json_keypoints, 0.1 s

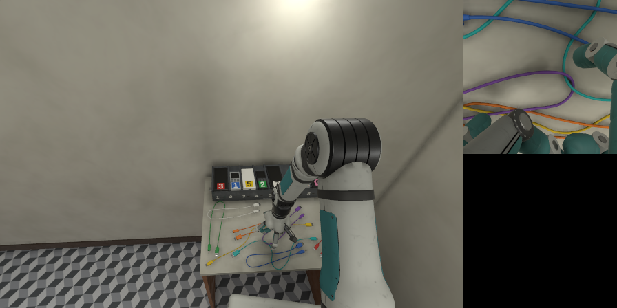R 470 64 52, -5 0 -100, 38 93 -2, 39, tips 0 28 100, 56 -18 147, 16 22 108, -16 22 108, -56 -19 146. Base. Camera 25 197 922, 72 8 -69, 11 -99 0
{"arm": {"points": [475.7, 64.0, 171.4, 458.7, 37.0, 52.1, 480.8, 91.5, 51.1], "thumb": [0.0, 28.2, 99.8], "index": [56.2, -18.4, 146.8], "middle": [16.0, 22.1, 108.4], "ring": [-15.5, 21.9, 108.0], "little": [-56.4, -18.5, 146.3]}, "base": [0.0, 0.0, 0.000]}

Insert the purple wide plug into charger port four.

{"arm": {"points": [501.0, 33.5, 170.6, 500.2, -0.6, 51.9, 500.9, 58.0, 49.5], "index": [55.4, -17.9, 146.0], "middle": [16.1, 22.2, 108.6], "ring": [-15.5, 22.0, 108.1], "little": [-56.7, -18.7, 146.3]}, "base": [0.0, 0.1, 0.000]}
